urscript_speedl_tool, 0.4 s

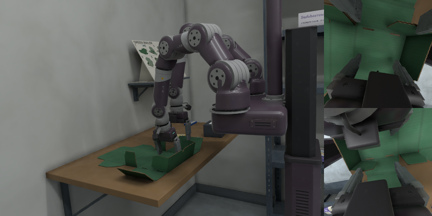R 57 347 1246, 2 100 -3, -83 3 56, 94. L 2 398 1169, 13 97 21, 83 0 -56, 94. Base. Camera 433, -1 16 99, 100 8 0

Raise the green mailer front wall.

speedl(in_tool([0.002, 0.007, 0.002, 0.01, -0.02, 0.01]), a=5) # right
rq_move(0) # right
speedl(in_tool([0.032, 0.090, -0.131, -0.13, -0.01, -0.04]), a=5) # left
rq_move(0) # left
set_base([0.000, 0.000, 0.000])
